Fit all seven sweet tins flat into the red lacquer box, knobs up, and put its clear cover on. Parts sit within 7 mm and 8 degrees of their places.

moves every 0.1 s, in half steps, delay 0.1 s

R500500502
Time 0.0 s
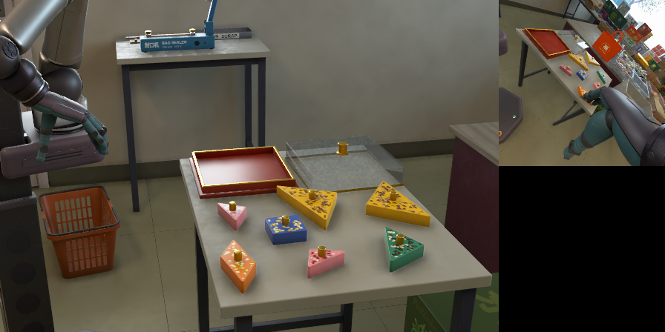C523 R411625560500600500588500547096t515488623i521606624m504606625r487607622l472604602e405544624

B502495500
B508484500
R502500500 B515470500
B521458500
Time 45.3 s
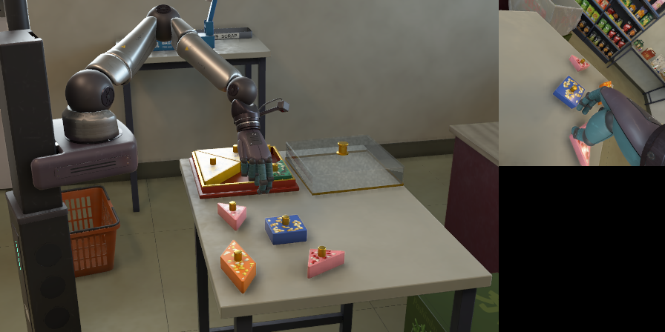C523 R505677629499600502529502404032t515523625i524570625m506571625r490540566l479539560e441592716

R474514374500510498500e587470421
R474512376498508498500e584470411
R472510376498508500500e579470404
R472506376498508500500
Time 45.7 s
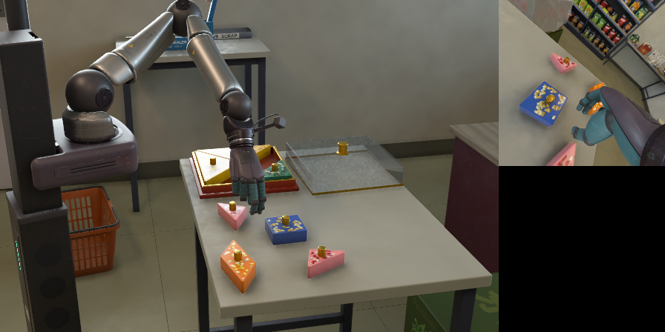C523 R501679607499600502523502403032t515523625i524570625m506571625r490540566l479539560e457586702

R474504376498510500500
R474504380498510500500
R477506388498510500500
R479506406500508498500
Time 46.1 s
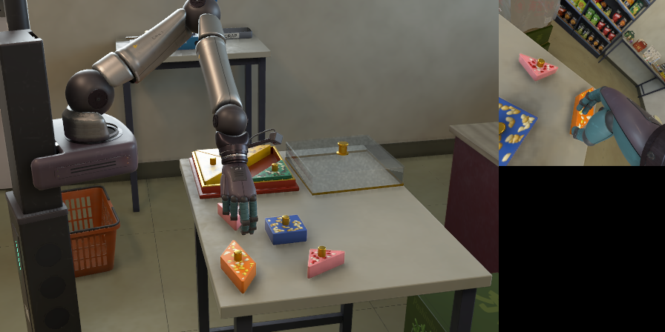C523 R497681585499600501518501402032t515523625i524570625m506571625r490540566l479539560e469580682

R483506425500508498500
R487504451e520506458
R493504473498504500500e514512483
Re508510495
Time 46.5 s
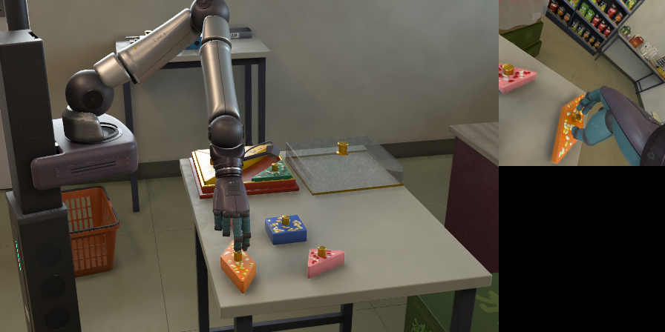C523 R494682571500600501513501401032t515523625i524570625m506571625r490540566l479539560e475578668

R496500496
hold
hold
hold
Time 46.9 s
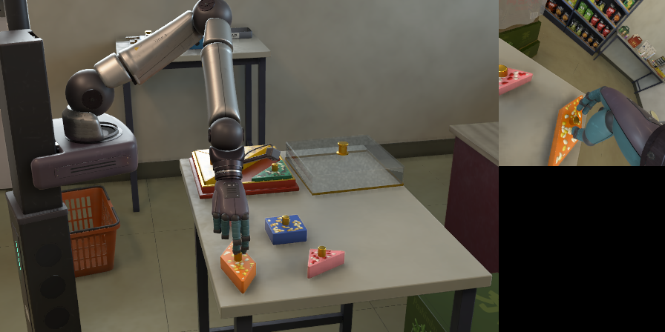C523 R493682569499600500512500401032t515523625i524570625m506571625r490540566l479539560e476579667

hold
hold
R498500502
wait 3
R496510500
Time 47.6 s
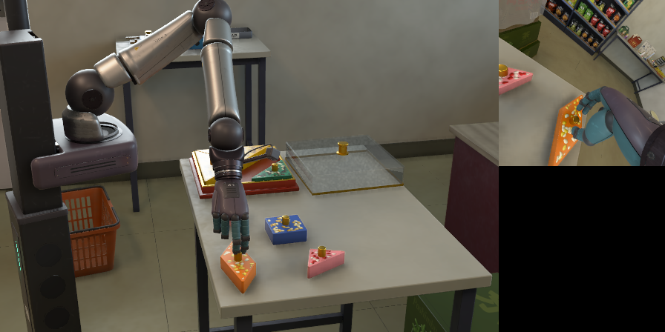C523 R493682569499600500512500401032t515523625i524570625m506571625r490540566l479539560e476579667

R496522500500500498500
R496528500
R498526500
R498516500
